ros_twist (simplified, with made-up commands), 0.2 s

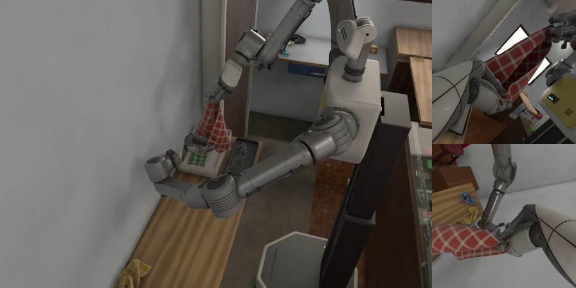R 507 127 582, 61 9 -79, -14 99 0, 0, tips 18 45 135, 27 52 135, 8 53 137, -12 52 132. L 498 171 405, -93 -36 -10, -34 93 -16, 0, tips 17 -41 135, 20 -54 135, 8 -51 135, -11 -51 131. Base. Camera 178 1222 1371, 21 -72 -66, -96 -29 1

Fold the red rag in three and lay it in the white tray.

right_twist: {linear: {x: 0.000, y: 0.000, z: 0.000}, angular: {x: 0.00, y: 0.00, z: 0.00}}
right_gripper: {position: 0.000}
right_thumb: {thumb_x: 0.000, thumb_y: 0.000, thumb_z: 0.000}
right_index: {index_x: 0.000, index_y: 0.000, index_z: 0.000}
right_middle: {middle_x: 0.000, middle_y: 0.000, middle_z: 0.000}
right_ring: {ring_x: 0.000, ring_y: 0.000, ring_z: 0.000}
left_twist: {linear: {x: 0.000, y: 0.000, z: 0.000}, angular: {x: 0.00, y: 0.00, z: 0.00}}
left_gripper: {position: 0.001}
left_thumb: {thumb_x: 0.000, thumb_y: 0.000, thumb_z: 0.000}
left_index: {index_x: 0.000, index_y: 0.000, index_z: 0.000}
left_middle: {middle_x: 0.000, middle_y: 0.000, middle_z: 0.000}
left_ring: {ring_x: 0.000, ring_y: 0.000, ring_z: 0.000}
cmd_vel: {linear: {x: 0.000, y: 0.000}, angular: {z: 0.00}}
